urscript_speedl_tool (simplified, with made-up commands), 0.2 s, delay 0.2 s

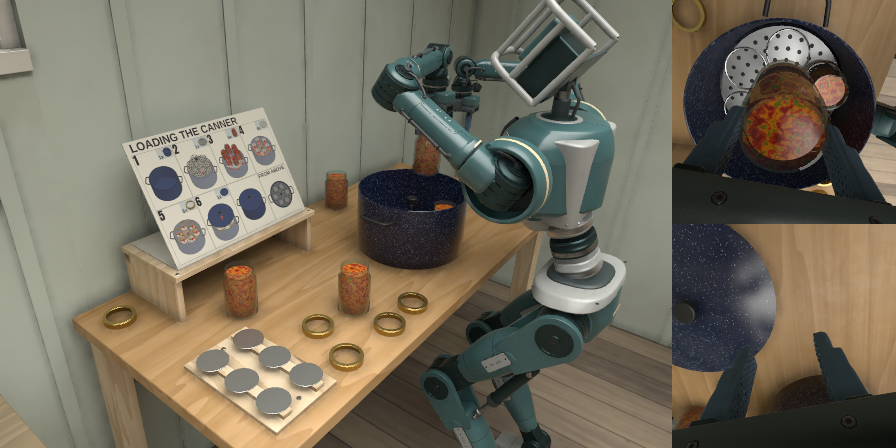R 406 514 1705, 1 100 -1, 83 -1 -55, 50. L 267 441 1445, -1 100 -1, 72 0 -69, 66. Base. Camera 765, 0 45 89, 100 -1 0

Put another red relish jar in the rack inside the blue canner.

right: speedl(in_tool([0.000, 0.000, 0.000, 0.00, 0.00, 0.00]), a=5)
right: rq_move(139)
left: speedl(in_tool([0.022, 0.004, 0.198, 0.01, 0.00, -0.04]), a=5)
left: rq_move(125)
set_base([0.000, 0.000, 0.00])
